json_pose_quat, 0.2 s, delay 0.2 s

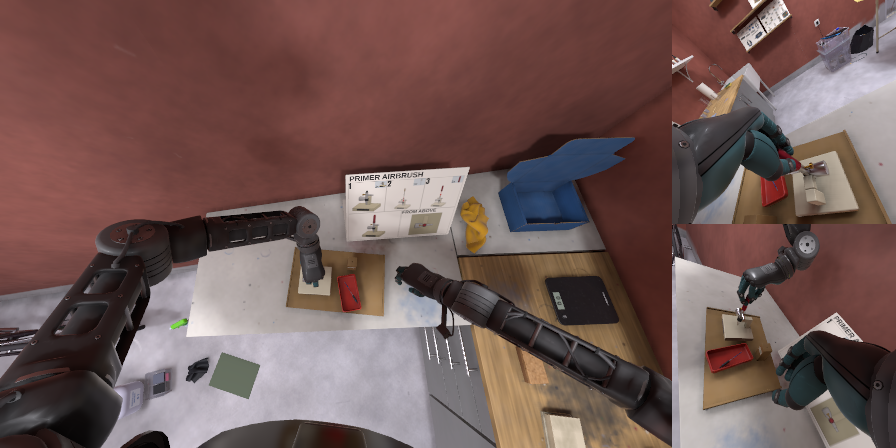R 334 -191 229, 0 1 -100, 64 77 1, 22, tips 15 29 125, 24 65 126, 6 65 125, -10 41 66. L 346 98 158, -2 -2 -100, 95 31 -2, 5, tips 19 -37 124, 24 -57 126, 6 -56 124, -10 -43 56. Base. Head 6 69. Camera 216 6 970, 36 4 -93, 11 -99 0
{"right": {"position": [0.334, -0.191, 0.229], "rotation": [0.000, -0.343, -0.939, -0.004], "gripper": 0.022, "thumb": [0.015, 0.029, 0.125], "index": [0.024, 0.065, 0.126], "middle": [0.006, 0.065, 0.125], "ring": [-0.010, 0.041, 0.066]}, "left": {"position": [0.346, 0.098, 0.158], "rotation": [0.000, -0.586, -0.810, 0.013], "gripper": 0.005, "thumb": [0.019, -0.037, 0.124], "index": [0.024, -0.057, 0.126], "middle": [0.006, -0.056, 0.124], "ring": [-0.010, -0.043, 0.056]}, "base": [0.000, 0.000, 0.000], "head": [0.106, 1.199]}

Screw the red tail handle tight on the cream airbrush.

{"right": {"rotation": [0.001, -0.342, -0.940, -0.004], "thumb": [0.015, 0.028, 0.125], "middle": [0.006, 0.066, 0.125]}, "left": {"position": [0.346, 0.097, 0.157], "rotation": [0.003, -0.873, -0.487, 0.011], "gripper": 0.000, "thumb": [0.015, -0.055, 0.117], "index": [0.021, -0.046, 0.121], "middle": [0.006, -0.051, 0.122], "ring": [-0.010, -0.043, 0.055]}}
